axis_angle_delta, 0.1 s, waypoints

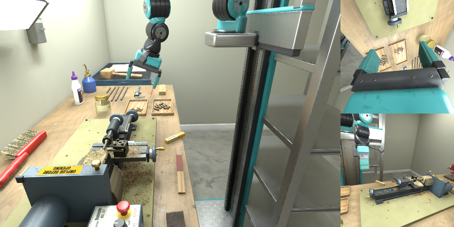R 579 3 176, 34 0 -94, 94 0 34, 94. Camera 502 785 385, -4 -91 -41, -100 4 0

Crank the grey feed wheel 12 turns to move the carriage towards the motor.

done
